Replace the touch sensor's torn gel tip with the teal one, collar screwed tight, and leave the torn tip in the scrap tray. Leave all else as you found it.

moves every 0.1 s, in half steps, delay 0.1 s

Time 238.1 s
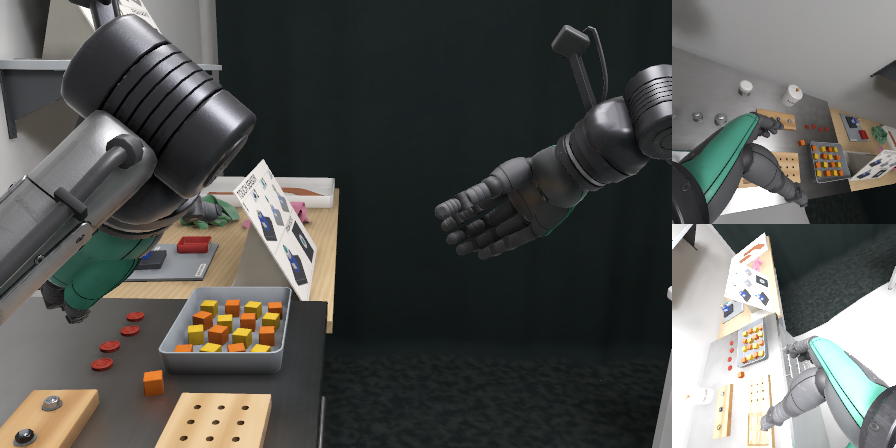C516 R528538394412548505527542587096t515488623i521606624m504606625r487607622l472604602e632552380 L457531354510545589592462508096t515512623i521394624m504394625r487393622l472396602e441552257

hold
R501492498 L501492498e502508511
R502476497e498484496 L502474497502500501500e508514530
R502458497502500501500e498470493 L502456497e515514543
R501450498e499460492 L501452498e522508548
R500458500e500460490 L500458500e526510549
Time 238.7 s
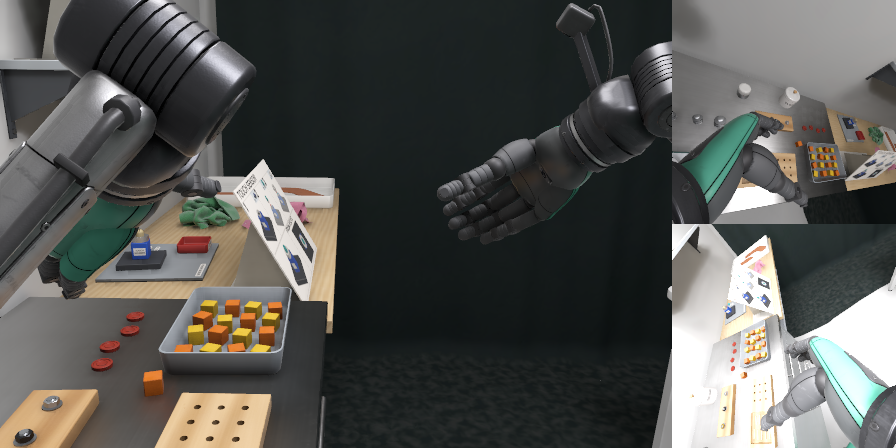C516 R528530393412547505527541587096t515488623i521606624m504606625r487607622l472604602e632546379 L457523354511544589592463508096t515512623i521394624m504394625r487393622l472396602e444554265

R499474502498500499500e500470493 L499474502e531520550
R498492503 L496492505e530530547
Le519526531
hold
hold
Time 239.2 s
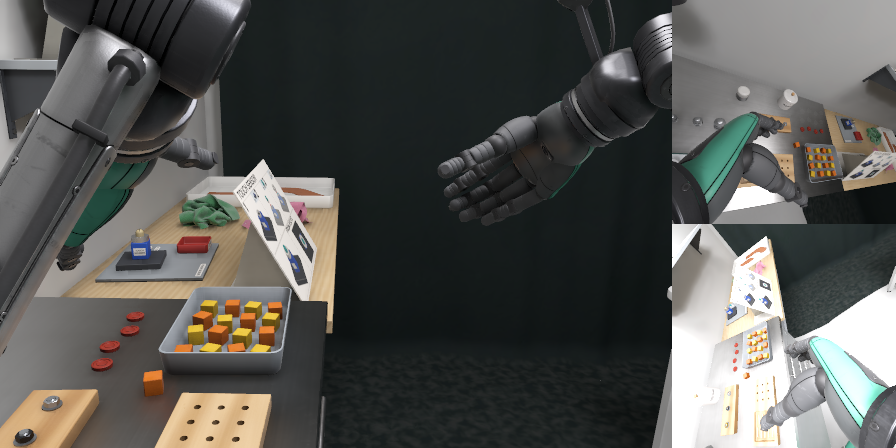C516 R528527394412548505527542587096t515488623i521606624m504606625r487607622l472604602e632543378 L456521355511545589592462508096t515512623i521394624m504394625r487393622l472396602e450560273

L501496498500500500500
hold
B502499499
B507497496
B512494493
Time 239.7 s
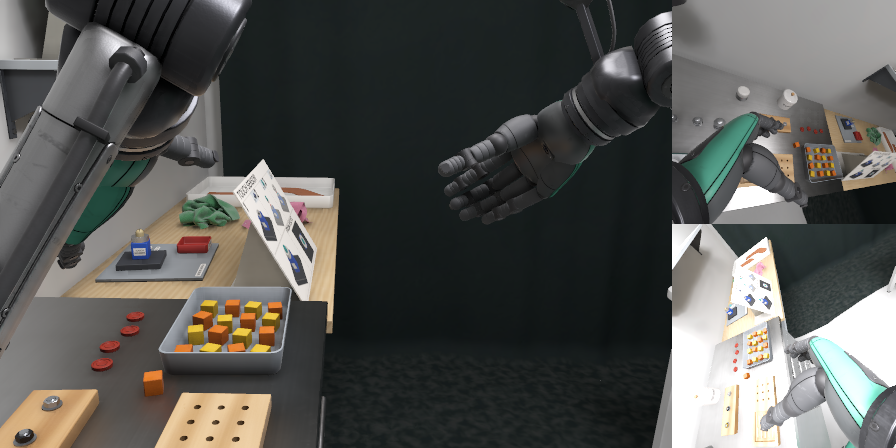C516 R529527394412548505528542587096t515488623i521606624m504606625r487607622l472604602e632542379 L457520355511544589592462507096t515512623i521394624m504394625r487393622l472396602e449559275

B516492491
B520489489
B525487487
B528485484
B532484482
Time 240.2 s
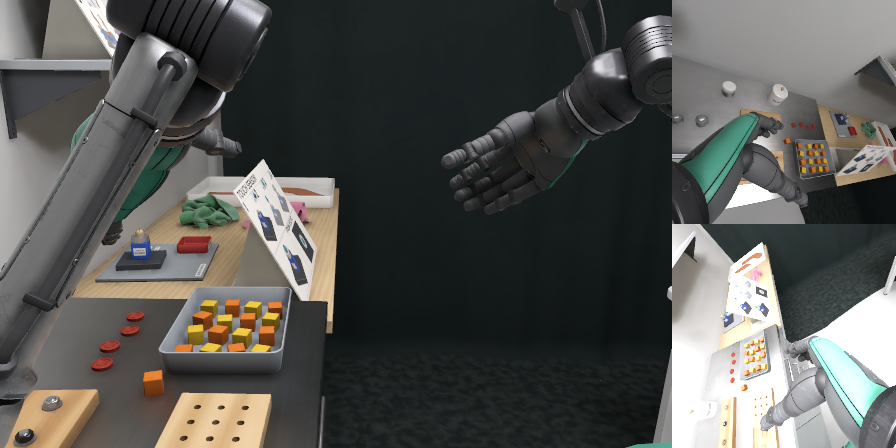C516 R533527409412548509531542585096t515488623i521606624m504606625r487607622l472604602e636542388 L460520373515545588593462504096t515512623i521394624m504394625r487393622l472396602e449559293

B535482481
B538481480
B539480478
B541479476
B543477476
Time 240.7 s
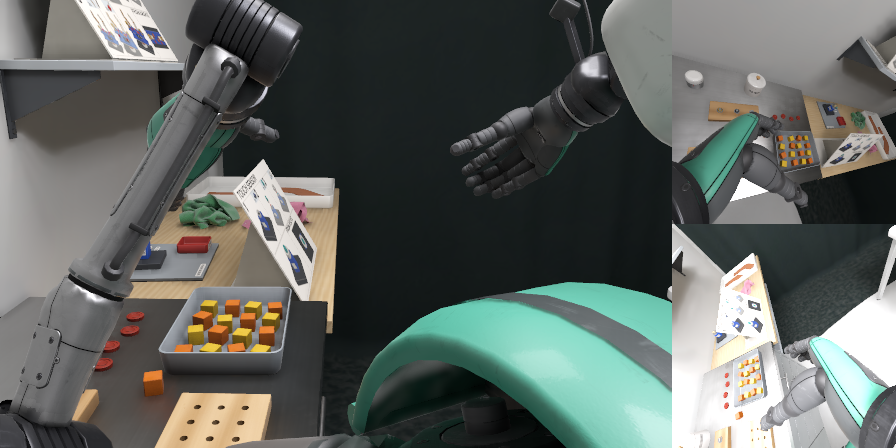C516 R542527433413548515538542583096t515488623i521606624m504606625r487607622l472604602e643542405 L466521403521545587593462497096t515512623i521394624m504394625r487393622l472396602e449559323

B544477476
B544477476
B543478476
B543478476
B541479477
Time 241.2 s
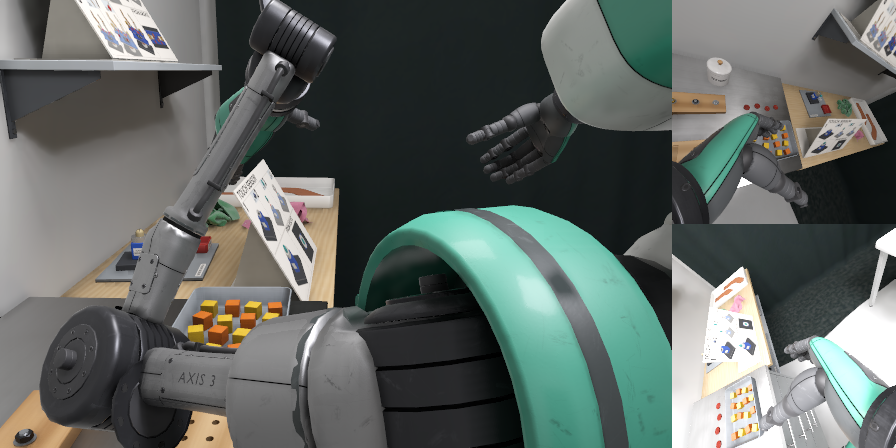C516 R555527460415548523545542579096t515488623i521606624m504606625r487607622l472604602e653542423 L476521436529545585592462489096t515512623i521394624m504394625r487393622l472396602e453559358

B539479478
B537481479
B535482481
B531484483
B527486485
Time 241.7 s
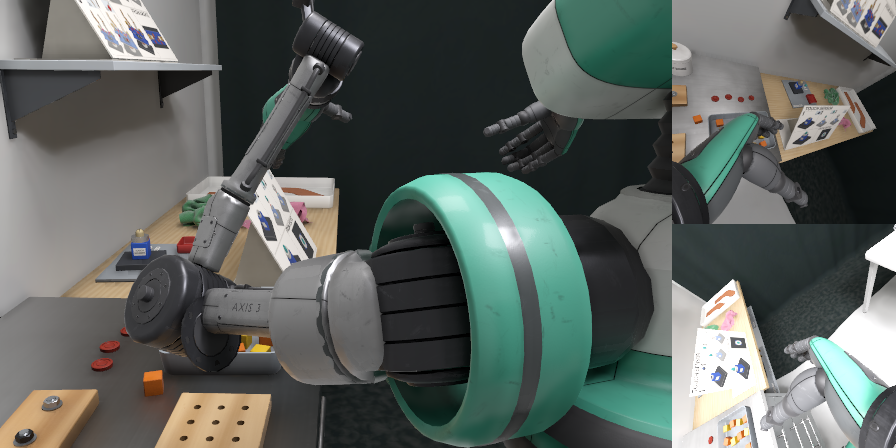C516 R567527482417548529550542576096t515488623i521606624m504606625r487607622l472604602e663542437 L487521464535545582591462482096t515512623i521394624m504394625r487393622l472396602e458559387

B524488487
B520490489
B515492491
B510495494
B506497497
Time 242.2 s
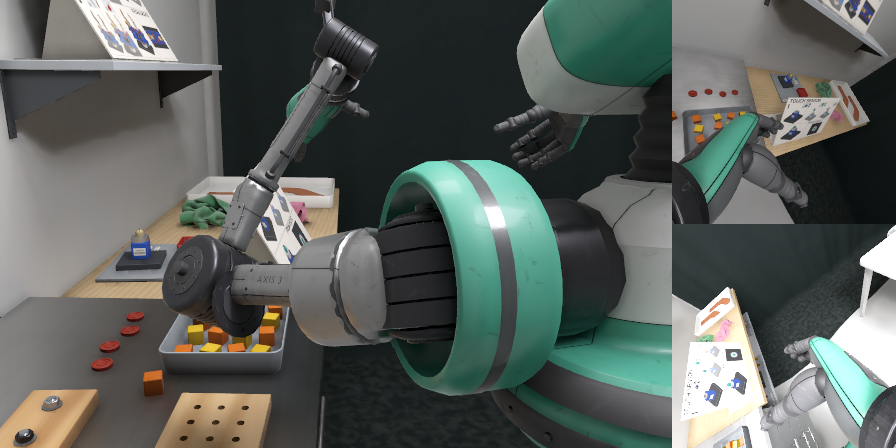C516 R574527492418548532553542574096t515488623i521606624m504606625r487607622l472604602e668542444 L494521477538545581590462479096t515512623i521394624m504394625r487393622l472396602e462559402

hold
B503500498
B507500497
B513499495
B517498493
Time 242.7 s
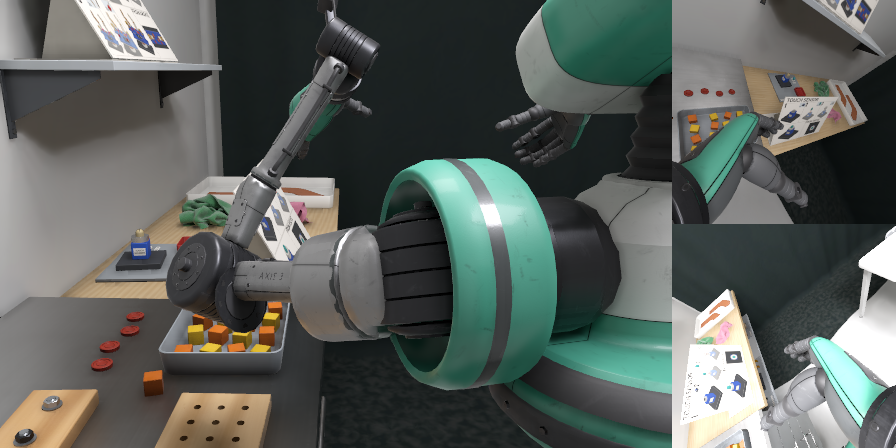C516 R575527494418547533554541573096t515488623i521606624m504606625r487607622l472604602e668542446 L494520480539544581590462478096t515512623i521394624m504394625r487393622l472396602e462559406

B520497491
B524497490
B527497488
B531496487
B534495485
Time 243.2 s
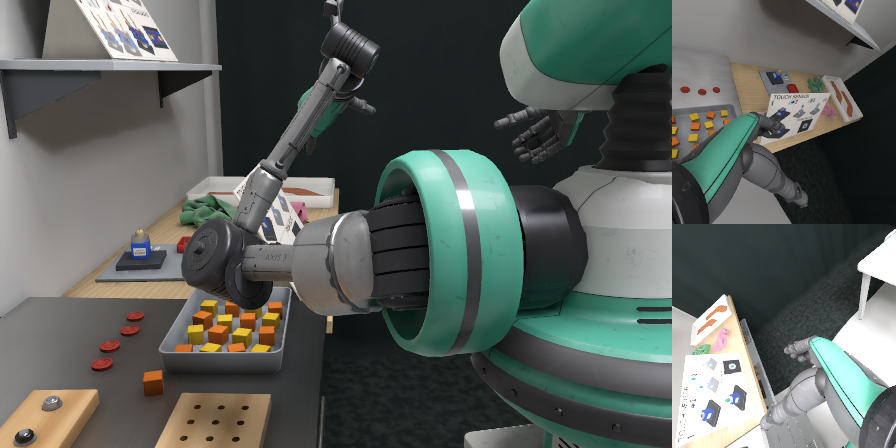C516 R579527507420548536557542571096t515488623i521606624m504606625r487607622l472604602e670542455 L498520496542545579589462474096t515512623i521394624m504394625r487393622l472396602e462559423

B537495484
B539495483
B541495483
B542495482
L500500500 B543494481
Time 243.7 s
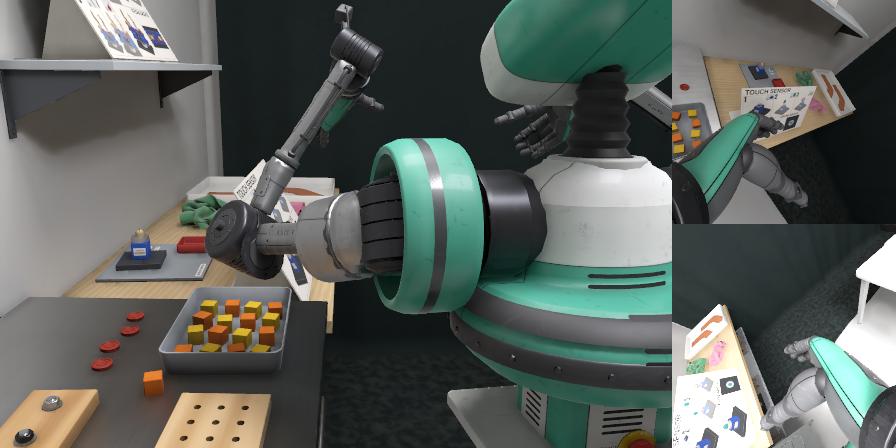C516 R586527527422548541561542568096t515488623i521606624m504606625r487607622l472604602e674542470 L504521521546545576587462469096t515512623i521394624m504394625r487393622l472396602e464559450

B544494481
B545494481
B544494480
B544494481
B543495481
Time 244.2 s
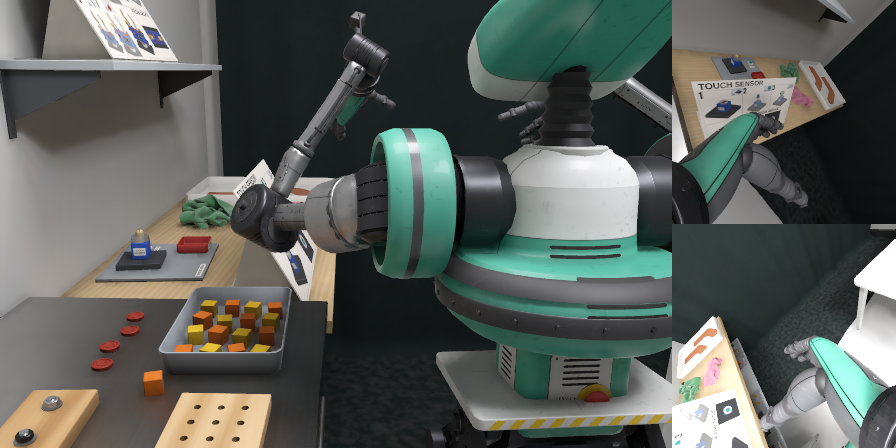C516 R595527549425548546565542563096t515488623i521606624m504606625r487607622l472604602e679542485 L513521549552545573585462463096t515512623i521394624m504394625r487393622l472396602e468559480

B542495482
B539495483
B537495484
B535495485
B532496486
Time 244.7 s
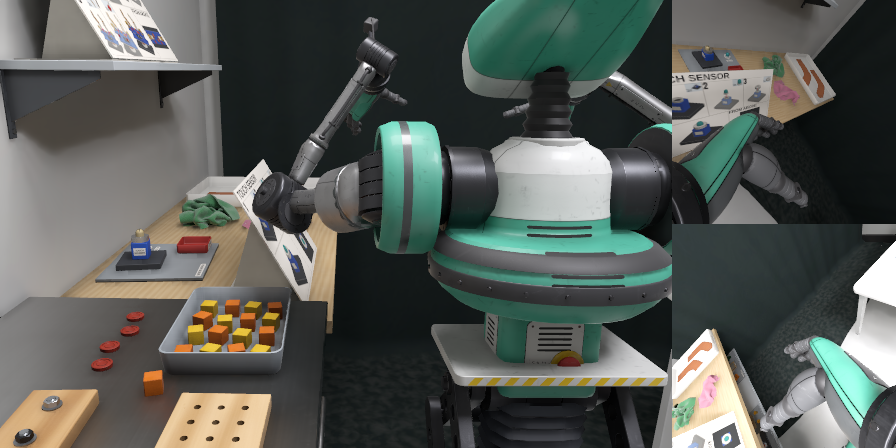C516 R604527567428548550569542559096t515488623i521606624m504606625r487607622l472604602e684542499 L523521572556545570582462458096t515512623i521394624m504394625r487393622l472396602e474559507

B528496488
B525497489
B522497491
B517498492
B513498494
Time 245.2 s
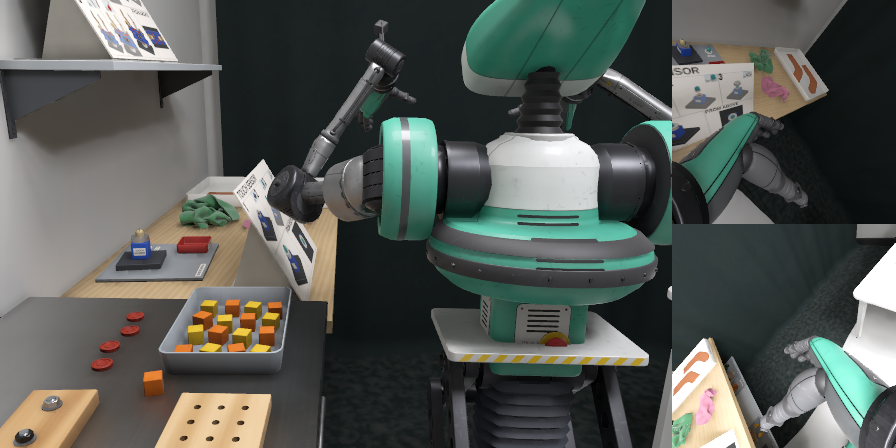C516 R611527579430548553571542557096t515488623i521606624m504606625r487607622l472604602e688542507 L529521586559545568581462455096t515512623i521394624m504394625r487393622l472396602e478559523

B509499496
B505500498
B502500499
B504501499
B509502498
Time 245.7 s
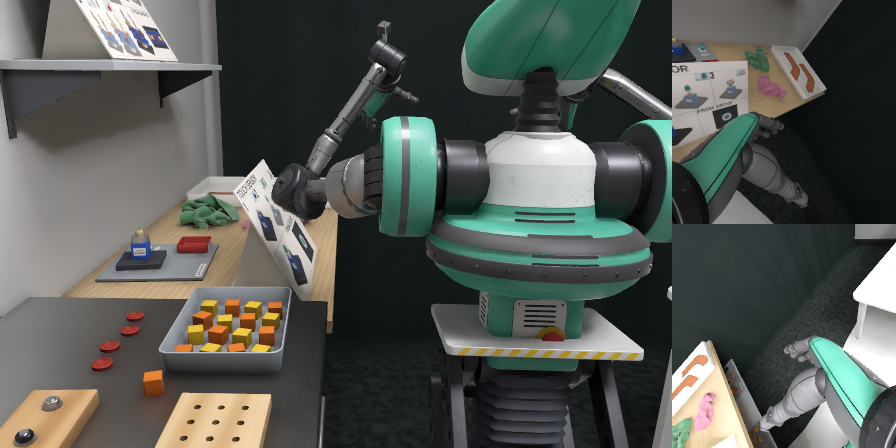C516 R612527581430547554572542556096t515488623i521606624m504606625r487607622l472604602e689542509 L531520589559545567580462454096t515512623i521394624m504394625r487393622l472396602e479559526

B513503496
B517503495
B522504494
B526504492
B529505491
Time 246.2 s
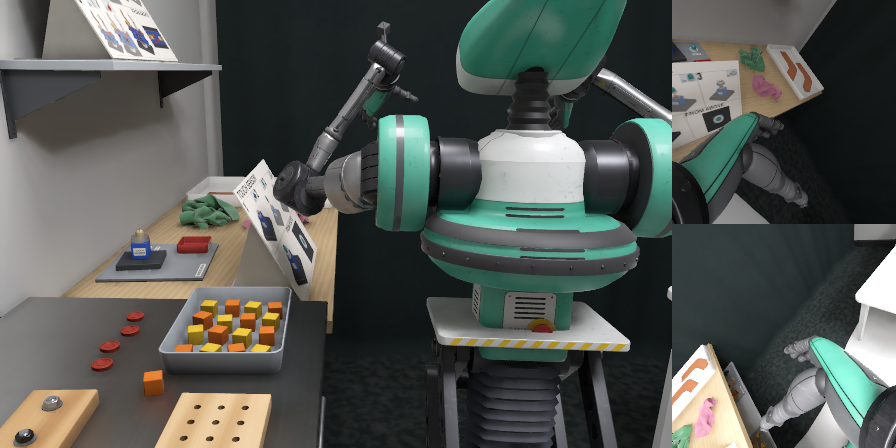C516 R613527590431548555573542555096t515488623i521606624m504606625r487607622l472604602e688542516 L532520600560545566580462453096t515512623i521394624m504394625r487393622l472396602e479559538

B532506490
B535507489
B538507489
B540507488
B542507487
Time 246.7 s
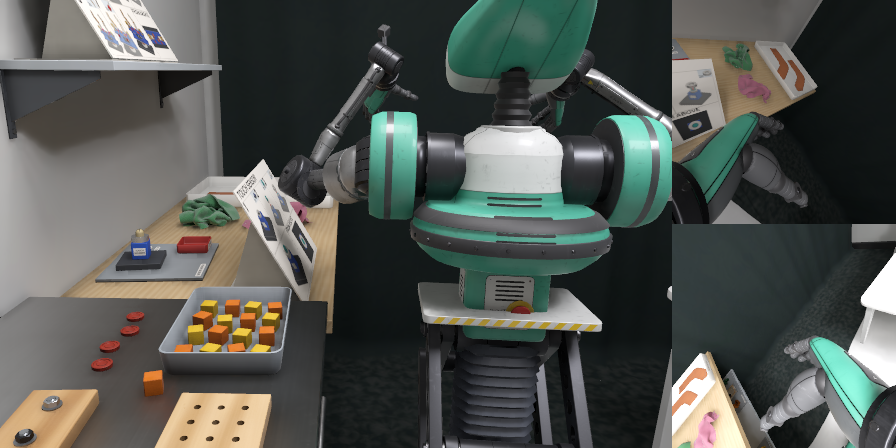C516 R616527607434548558575542552096t515488623i521606624m504606625r487607622l472604602e688542531 L535521620563545564578462450096t515512623i521394624m504394625r487393622l472396602e480559560

B543507487
B544508487
B544508487
B545508487
B544508487
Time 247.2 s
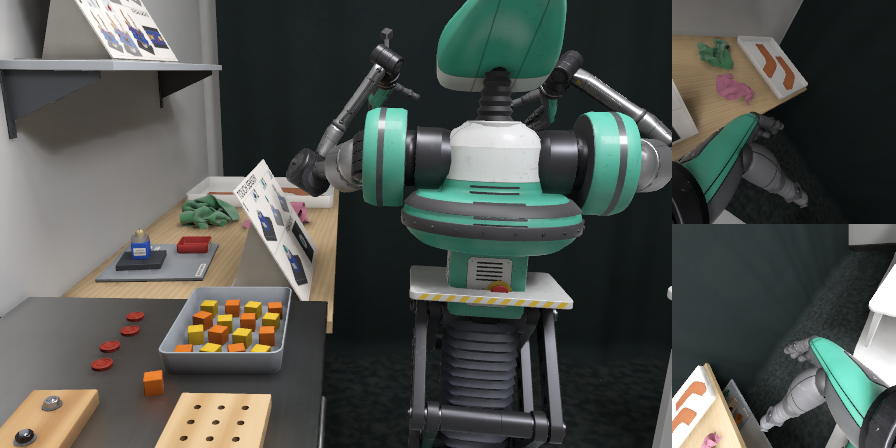C516 R620527628436548561577542548096t515488623i521606624m504606625r487607622l472604602e689542548 L540521644566545561575462446096t515512623i521394624m504394625r487393622l472396602e482559587

B543508487
B541507488
B539507488
B536507489
B533506490
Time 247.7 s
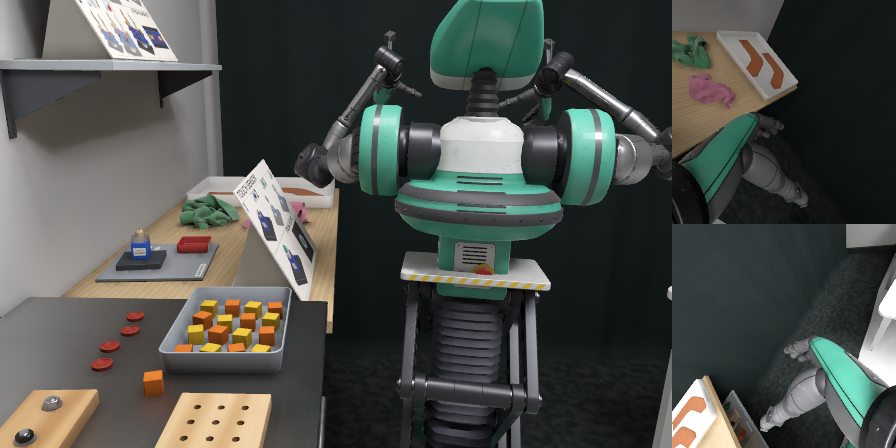C516 R625527647439548563579542545096t515488623i521606624m504606625r487607622l472604602e690542564 L546521667568545557573462443096t515512623i521394624m504394625r487393622l472396602e485559612

B530505491
B527505492
B524504493
B519503494
B515503495
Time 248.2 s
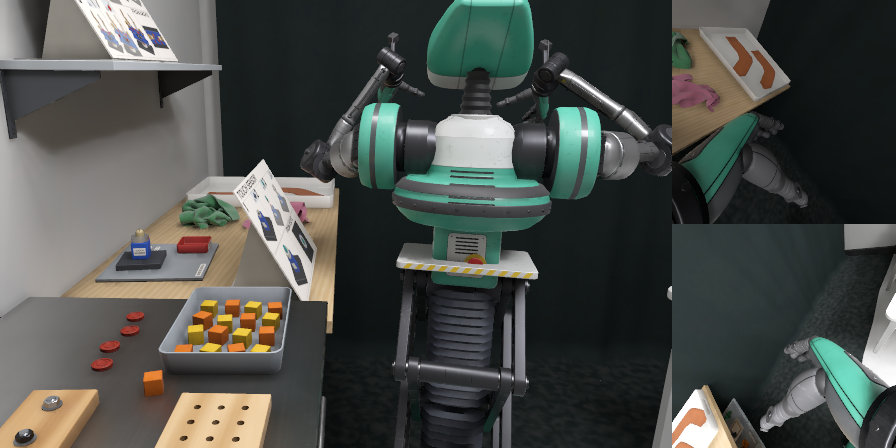C516 R628528659440548564580542543096t515488623i521606624m504606625r487607622l472604602e691542574 L549521680569545556572462442096t515512623i521394624m504394625r487393622l472396602e487559625

B517503489
B518499486
hold
hold
hold
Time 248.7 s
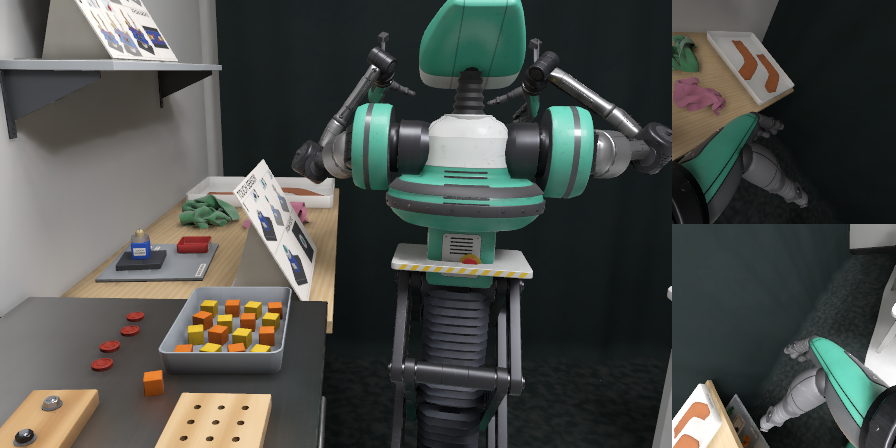C516 R623527659439548563579542545096t515488623i521606624m504606625r487607622l472604602e688542576 L544521679569545558573462443096t515512623i521394624m504394625r487393622l472396602e484560624

hold
hold
hold
hold
hold
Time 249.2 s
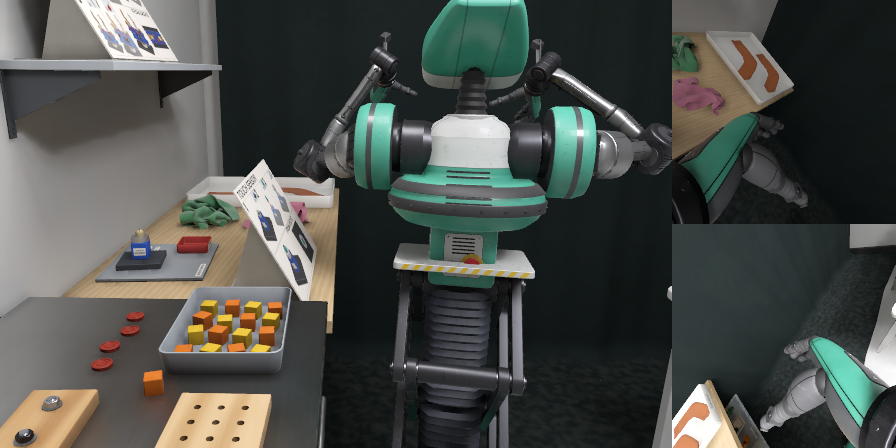C516 R623527658439548563579542545096t515488623i521606624m504606625r487607622l472604602e688542576 L544520678568545558573462443096t515512623i521394624m504394625r487393622l472396602e484560624

hold
hold
R492498501 L492500501 B501500499
R494486499e500490498 L494488499e523504505
R501470494e497474494 L501468494e533494504
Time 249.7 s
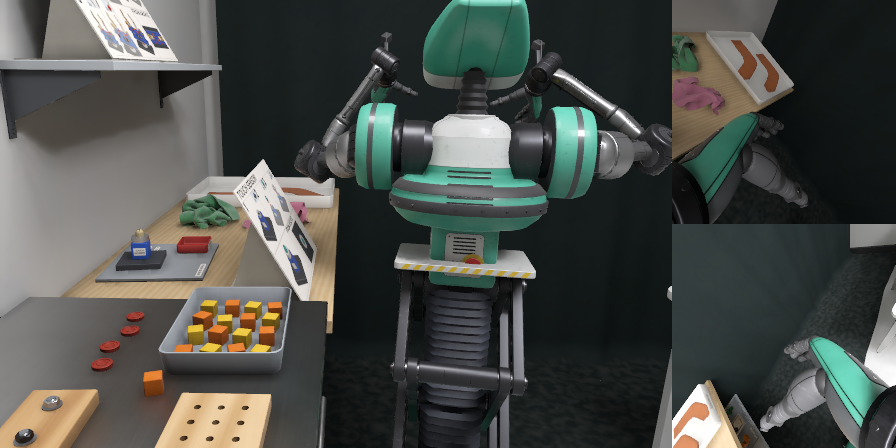C516 R622526658439548563579542545096t515488623i521606624m504606625r487607622l472604602e689542576 L543520678568545558573462443096t515512623i521394624m504394625r487393622l472396602e485560624

R510456499e497458492 L510454499e526474497
R509462507e497456490 L511458507e513466492
R492464501e497462492 L492466501e509472491
R486480498 Le507486495
R492496501 L490498501
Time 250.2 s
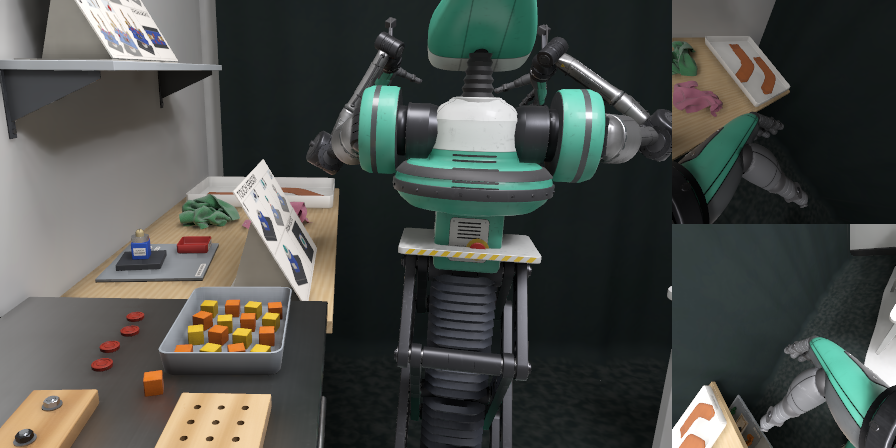C516 R624516658439547563579542545096t515488623i521606624m504606625r487607622l472604602e688532575 L545510678568545558573462443096t515512623i521394624m504394625r487393622l472396602e490553624

hold
hold
L504498503
hold
hold
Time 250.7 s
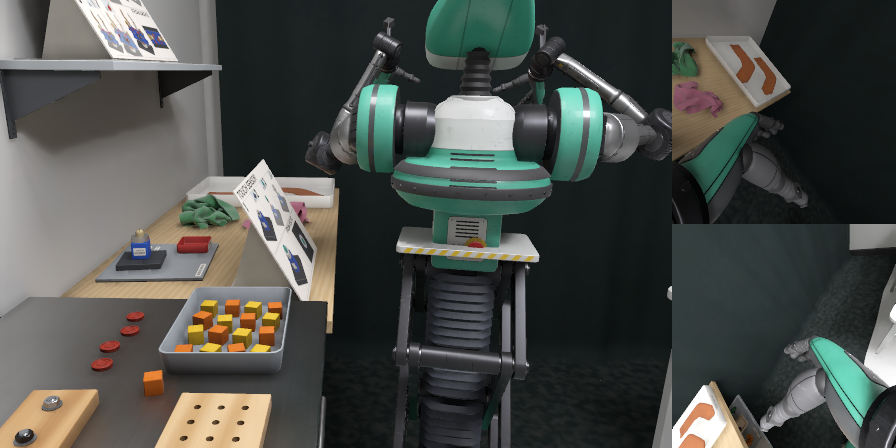C516 R624517658439547563579542545096t515488623i521606624m504606625r487607622l472604602e688533575 L545511679568545558573462443096t515512623i521394624m504394625r487393622l472396602e490553624

Li501500500r500513502l500503502
Li502500500m501500500r500540494l502524507
Li502500500m502500500r502560468l506556494
R500500502 Lm502500500r503549450l507559464
Lr502522455l504535454
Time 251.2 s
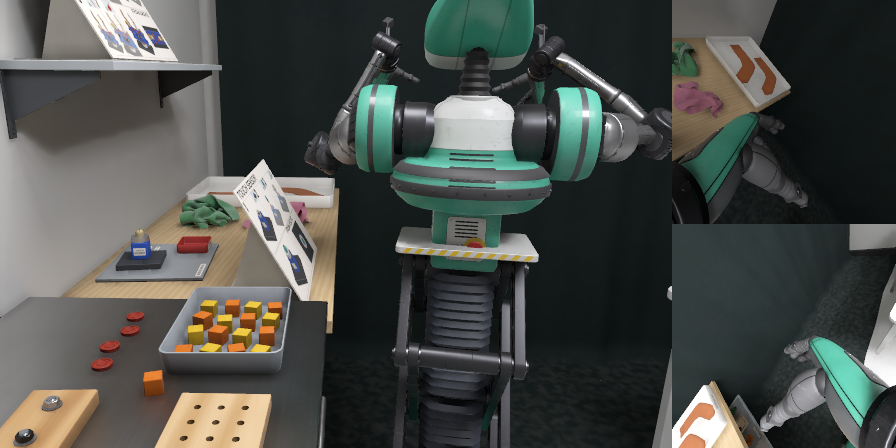C516 R624517659439547563579542545096t515488623i521606624m504606625r487607622l472604602e688533575 L545511679568545558573462443096t515512623i523394624m506394625r489456590l478454594e490553624

Lr501504477l501506469
Ll500499487
Lr500500498
L500502502r500499499l501500498
L498506504498502504500
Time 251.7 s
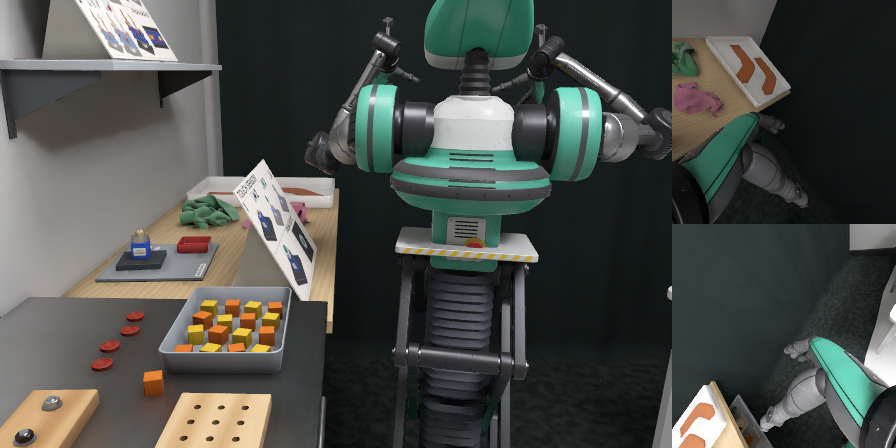C516 R624517659439547563579542545096t515488623i521606624m504606625r487607622l472604602e688533575 L545511679568545558573462443096t515512623i523394624m506394625r490460567l479461560e490553624

L497516508497506510500l500500499e485494496
L495526513494510517500e473490491
L492540517490514521500e464488486
L486552522487516526500e458484483
L481568524483518530500e449482478
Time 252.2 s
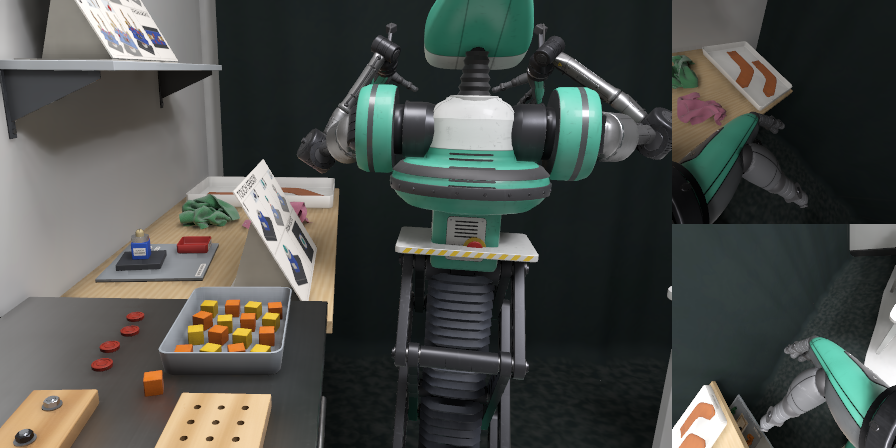C516 R624517658439547563579542545096t515488623i521606624m504606625r487607622l472604602e688533575 L544519682565559548572470438096t515512623i523394624m506394625r490460566l478461559e483551621

L467578526480520533500e442476473
L451590524474522533500e437474465
L432598522469522530500e432470458
L413606516465520526500e429466448
L390612507462518521500e428466438
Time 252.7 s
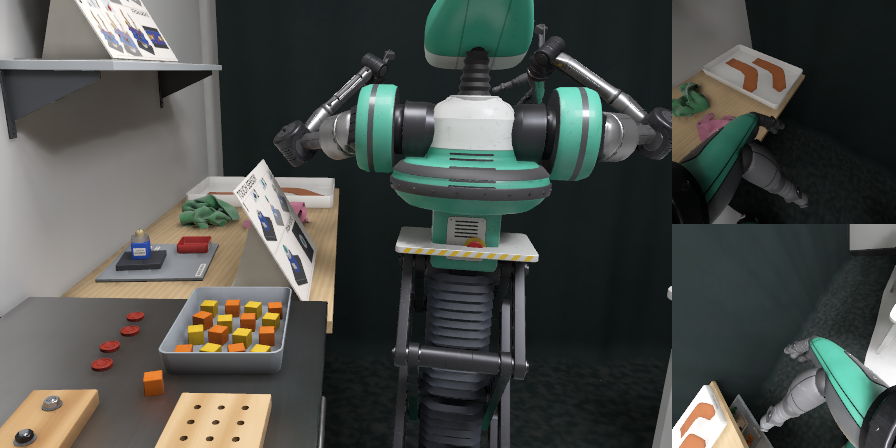C516 R624517659439547563579542545096t515488623i521606624m504606625r487607622l472604602e688533575 L530544686552583519568474431096t515512623i523394624m506394625r490460566l478461559e467544612

L369610496461514515500e429460430
L349610484463510507500e432460422
L333600472466502498500e437458413
L320590457469496494500e444458406
L308578443477490491500e454458401
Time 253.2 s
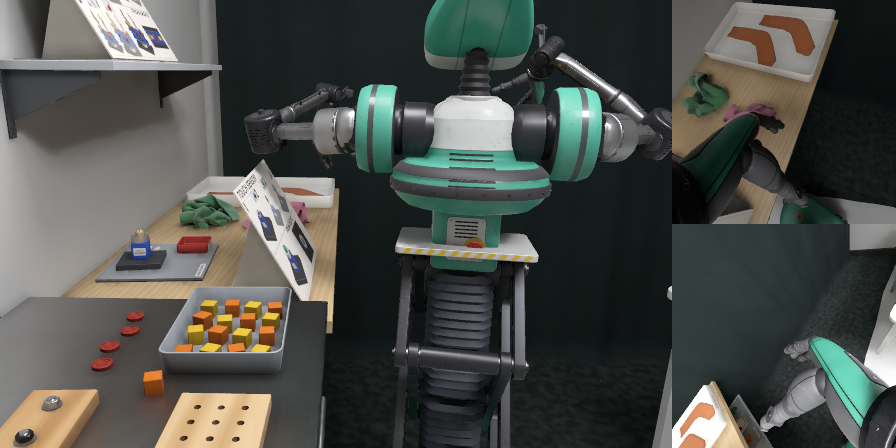C516 R624517659439547563579542545096t515488623i521606624m504606625r487607622l472604602e688533575 L490571680549586489564455438096t515512623i523394624m506394625r490460566l478461559e450534591

L298568430486482488500e461456394
L291556416495476491500e469458391
L287546403502472496500e481460390
L287534389508468499500e489466395
L291524372511466505500e499464393
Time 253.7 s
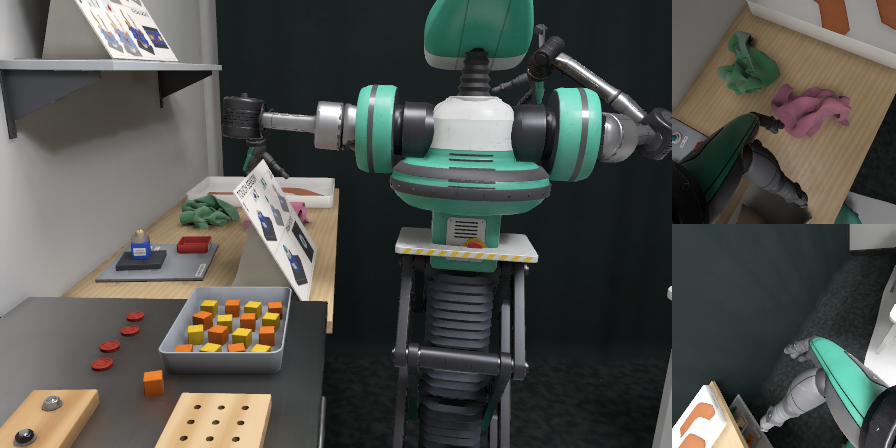C516 R624517659439547563579542545096t515488623i521606624m504606625r487607622l472604602e688533575 L437585658557582497572448454096t515512623i523394624m506394625r490460566l478461559e443523564

L301516357512466513500
L316508347512466517500
L338502340510468519500
L358496340508468519500e523476421
L378492343506470519500e526474432
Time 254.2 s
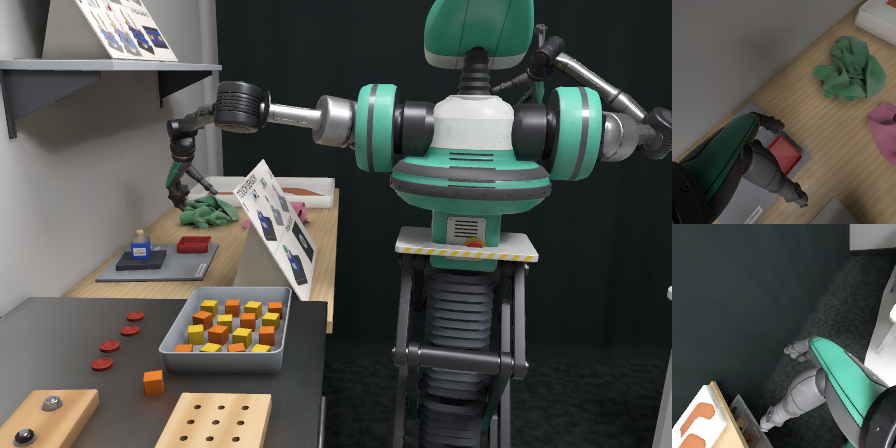C516 R624517658439547563579542545096t515488623i521606624m504606625r487607622l472604602e688533575 L391587619544587521588462473096t515512623i523394624m506394625r490460566l478461559e447517539

L400488353504474520500e525476443
L422488370502478518500e524482451
L441488392500482514500e520488461
L458492416499488510500e515492472
L473496445501492508500
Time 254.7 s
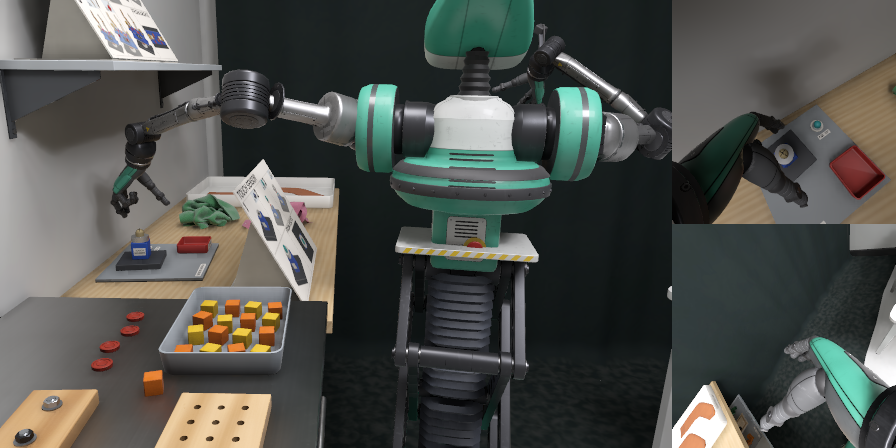C516 R624517658439547563579542545096t515488623i521606624m504606625r487607622l472604602e688533575 L371584588527592530596475489096t515512623i523394624m506394625r490460566l478461559e452513527

L487498473
hold
hold
hold
hold
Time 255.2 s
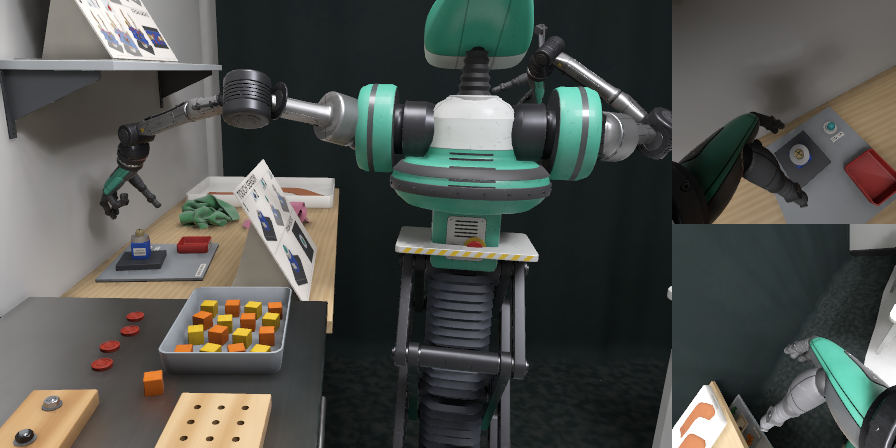C516 R624517659439548563579542545096t515488623i521606624m504606625r487607622l472604602e688533575 L370583584524592530597477490096t515512623i523394624m506394625r490460566l478461559e453513526

hold
hold
L498502504
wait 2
L498500502
hold
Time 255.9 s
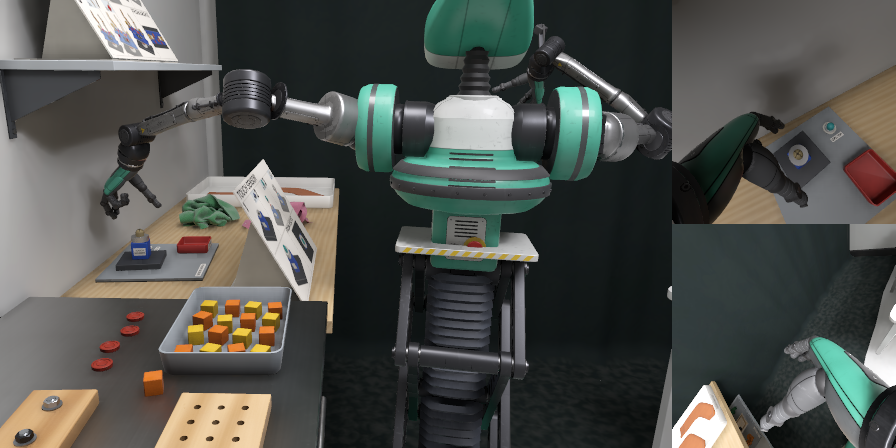C516 R624517658439547563579542545096t515488623i521606624m504606625r487607622l472604602e688533575 L370583585525592530597477490096t515512623i523394624m506394625r490460566l478461559e453513526

Lt500499500i500503501m500501500
L498504502494498503500t500494501i500510501m500507500
L499510506489494505500t500488501i500514501m500512500
L501518510481492510500t500486501i501512500m500512500
L502524514476490515500t500489500i501511500m500512500
L502528516472488517500t500490500i500504500m500512500
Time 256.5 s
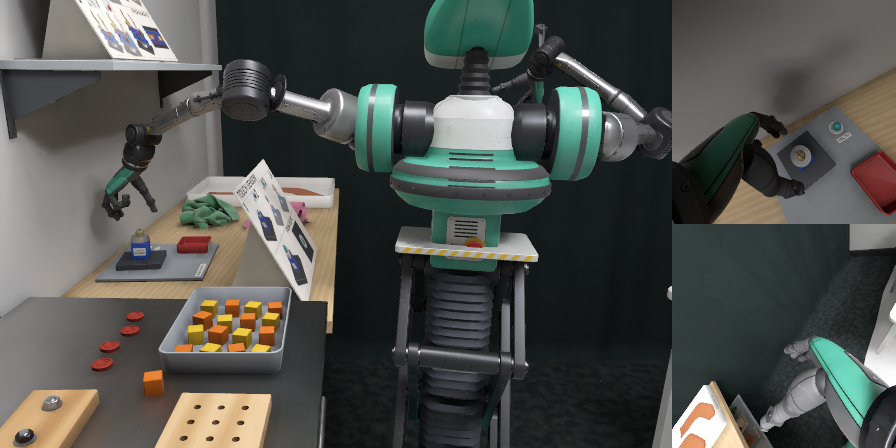C516 R624517658439548563579542545096t515488623i521606624m504606625r487607622l472604602e688533575 L369587586516597520599484498071t515497624i524412626m506409625r490460566l478461559e452506532

L502530516472486517500t500495500i500504500m500505500
L502532514472486517500t500499500i500499500
L502534514472488515500t500491500i500505500m500503500r500500499
L501540510477490513500t500497500i500503500m500503500
L501546508485492510500t500490499i499505499m500506499r500500499
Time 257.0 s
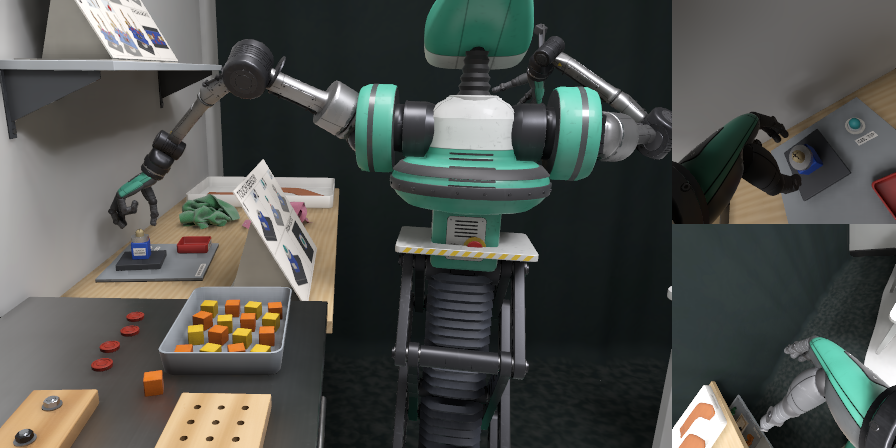C516 R624517659439548563579542545096t515488623i521606624m504606625r487607622l472604602e688533575 L369595588501600498599499510055t515487625i524417626m506417625r490460566l478461559e450499550

L498542504493496505500t500502500i500499500m500501500r500500501
L498534502496498502500i500499500m500499500r500500501
L498520500
hold
hold
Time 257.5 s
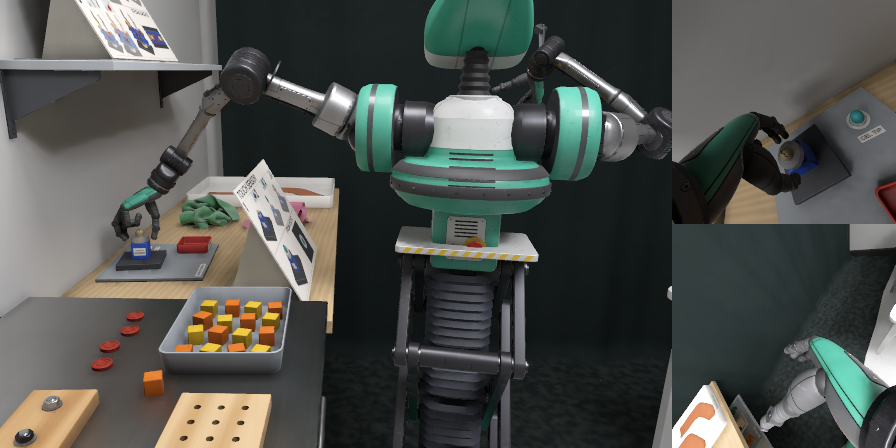C516 R624517658439547563579542545096t515488623i521606624m504606625r487607622l472604602e688533575 L369602589498600494599503512057t515489624i524417625m506417625r490460566l478461559e448502555

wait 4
L498500504t500496500i500504500m500504500
L498500504500498500500t500490500i500510500m500509500
L498500504500500500500t500488500i500512500m500512500
L498500502500502500500t500489500i500512500m500512500
Lt500501500i500505500m500505500
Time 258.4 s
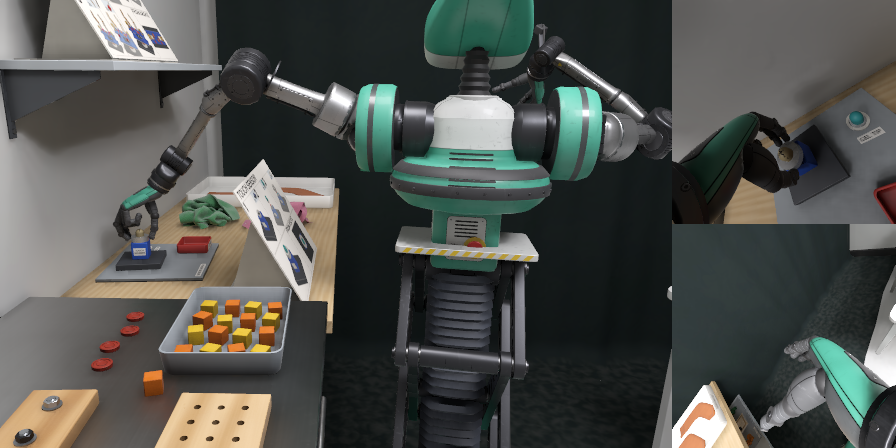C516 R624517658439547563579542545096t515488623i521606624m504606625r487607622l472604602e688533575 L369602589498600494599503513039t515481625i524427626m506427625r490460566l478461559e448502555

Lt501489498i499504499m500502499r500500498l500500499
Lt502476493i499509497m500507496r500500497l501500497
Lt503468490i498514496m500511495r500500497
L498500502500490500500r500500497l501499497
L498500502500480500500t504469490i498518495m499514495r500500497
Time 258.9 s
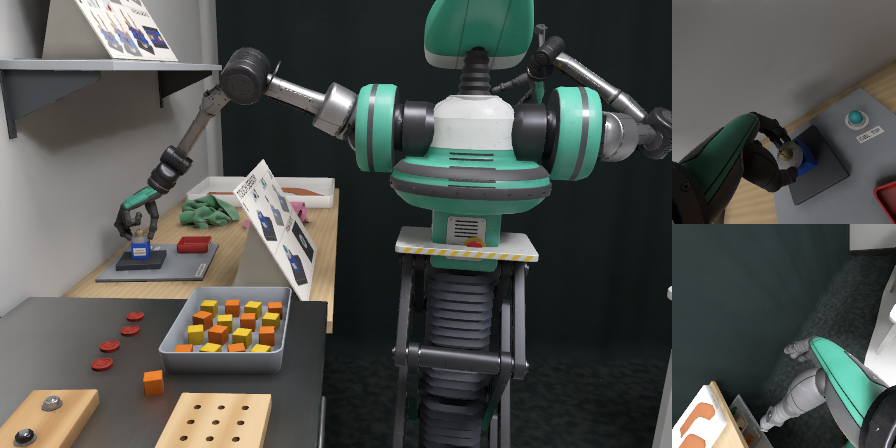C516 R624517658439547563579542545096t515488623i521606624m504606625r487607622l472604602e688533575 L369602589498600494599502512035t514478624i524428625m506429624r490460563l479461557e448502555

L498500500500470500500r500500497l501499498
L498500500500462500500t507469490r500500497l500500498
L498500500498458500500
L498500500498456498500t511469490r500499497l500500498
L498500500500456498500
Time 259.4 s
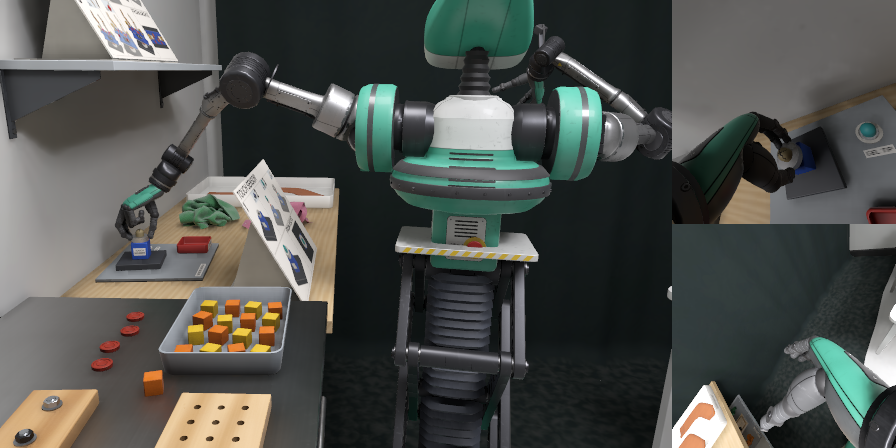C516 R624517659439548563579542545096t515488623i521606624m504606625r487607622l472604602e688533575 L369602590500600494591503541034t510478624i525429625m506429624r490460559l479460553e447506560

L498500500500458500500
L498500500500458500500m500513497r499499499l500499499
L496502502500460500500
L496502502500464500500
L496502502500470500500m500511496r500499499l500499499
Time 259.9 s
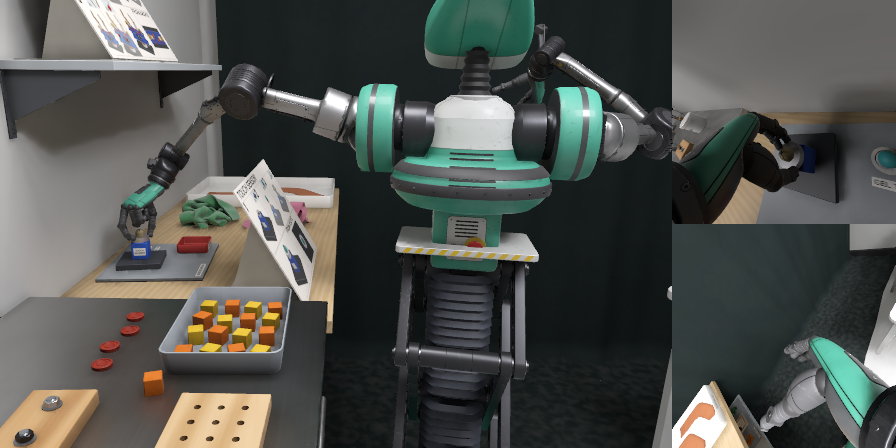C516 R624517658439547563579542545096t515488623i521606624m504606625r487607622l472604602e688533575 L369602589502600494570502571034t516479624i524429625m505431625r490458557l478459551e445513565

L496502502500482500500
hold
hold
L494500503500500500500t503475493i498513497m500508497
Lt501491498i499504499m500503499
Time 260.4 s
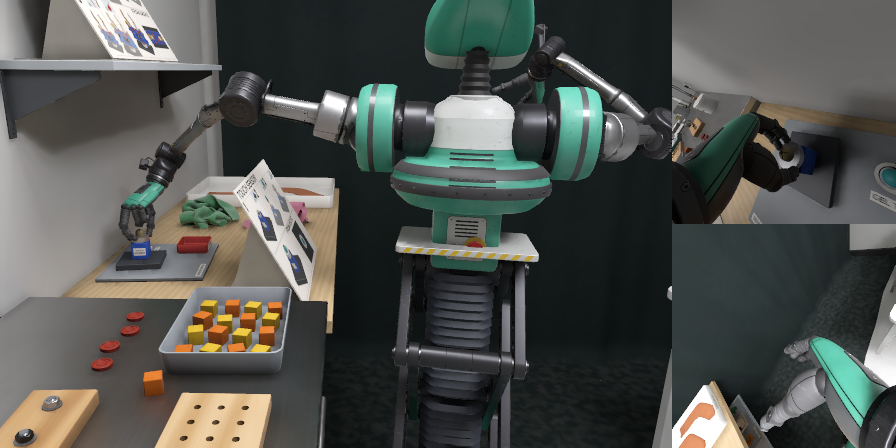C516 R624517658439547563579542545096t515488623i521606624m504606625r487607622l472604602e688533575 L369602589503600494562503579034t516479624i524429625m505431624r490458556l478458551e444515566

Lt500501500i500499500m500499500
L496496502t500501500m500499500
L496488498506502503500t501501500i500498500m500498500
L495482493511500507500t501501500i500497500m500498500
L490486485509500505500t501504500i500494500m500495500r500501502l500501501
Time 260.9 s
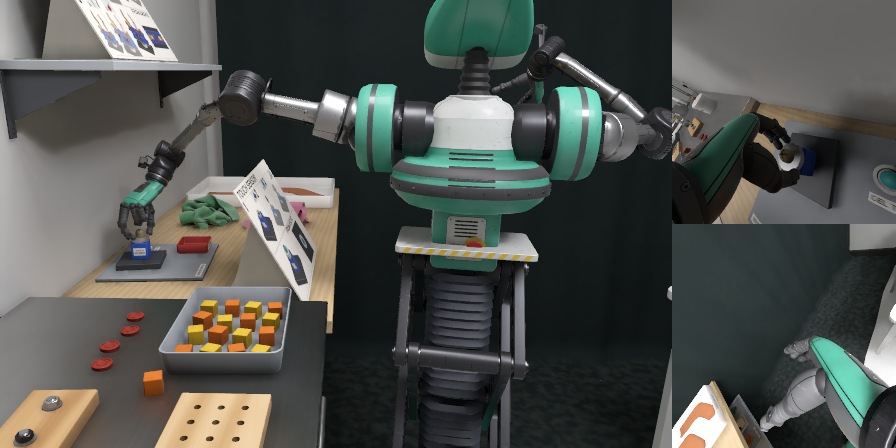C516 R624517659439548563579542545096t515488623i521606624m504606625r487607622l472604602e688533575 L368599589501600498562501579040t516483625i524426625m505429625r490458556l478458551e445512564

L488498481t499509500i500490500m501489501r500503503
L488510487t499507500i500493500r500501506l500501504
L493514495t499503500m501494500r500501504l501502505
L498512502r500500503l501501505
Lr500500502
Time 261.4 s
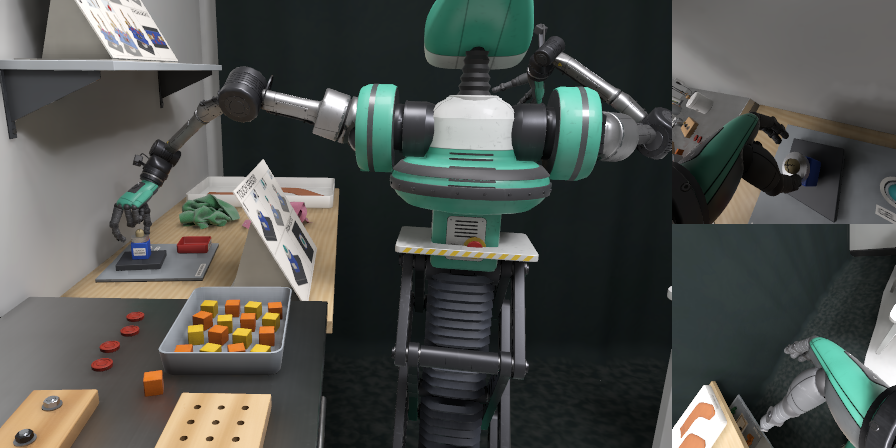C516 R624517658439547563579542545096t515488623i521606624m504606625r487607622l472604602e688533575 L367600586500600500562500579058t515490624i524417625m506418625r490460562l479461556e445512563

Lt500499500r500500502l500500503
Lt500499500r500500502l500500502
Lr500500502
Lt500498500r500500502
L496508502
L483508506
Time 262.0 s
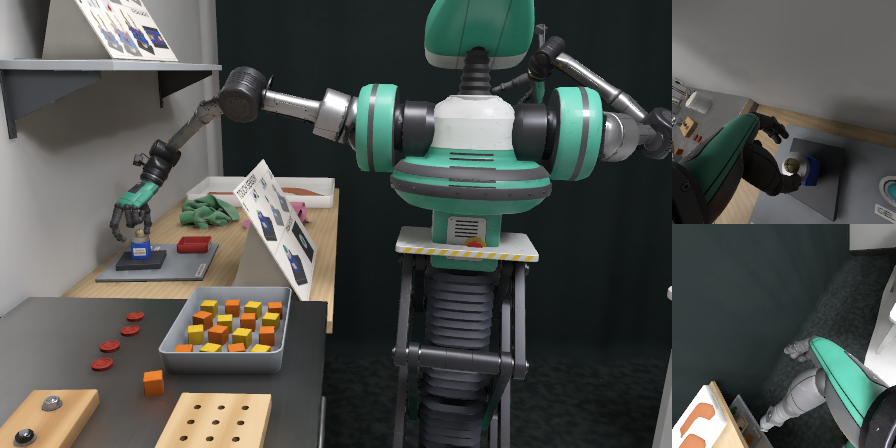C516 R624517658439547563579542545096t515488623i521606624m504606625r487607622l472604602e688533575 L367600586500600500562500579057t515490624i524417625m506418625r490460566l478461559e445512564

L467508508
L459508497
L461508480t503495500
L474506465t504491500
L489506455t502486500
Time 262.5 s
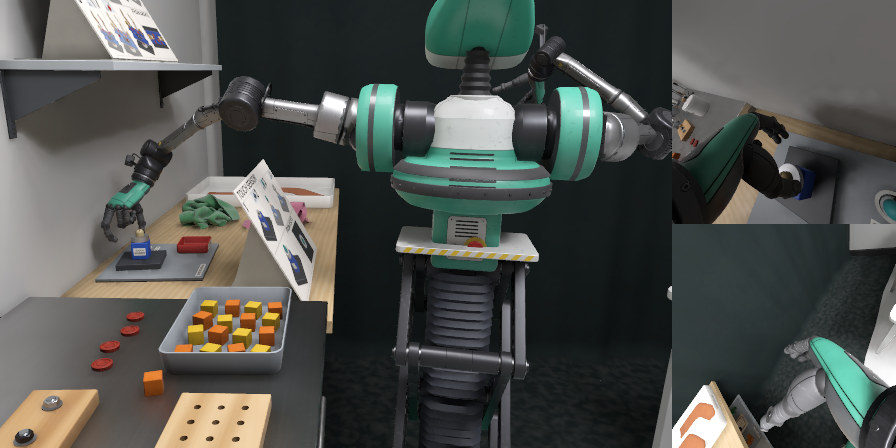C516 R625517659439547563579542545096t515488623i521606624m504606625r487607622l472604602e688533575 L360600585501600501562499579066t517499624i524417625m506417625r490460566l478461559e444518566

L509506455t497484500
L528506462t493486500
L542506483t491494500
L545500505t491500500
L537500526t492504500
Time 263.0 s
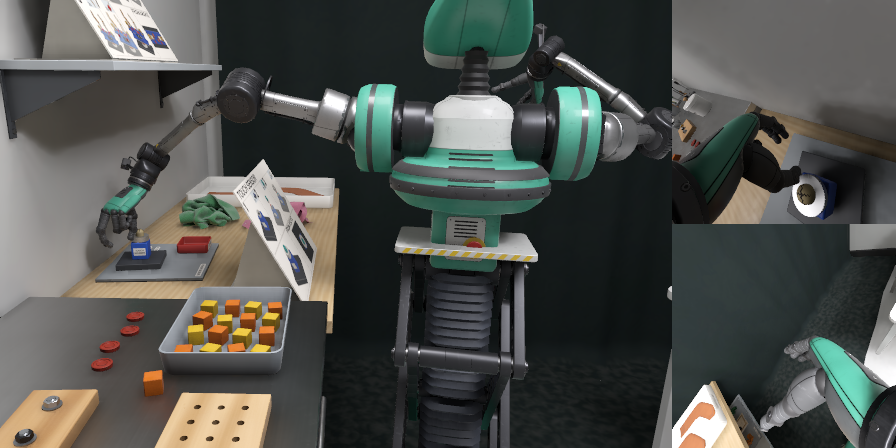C516 R624517658439547563579542545096t515488623i521606624m504606625r487607622l472604602e688533575 L364601577500600500561500579046t518478623i524417625m506417625r490460566l478461559e445510561

L525500539t494508501
L503500544t498510501
L485502544t502511501
L468504534t505510501
L456506519t508506501
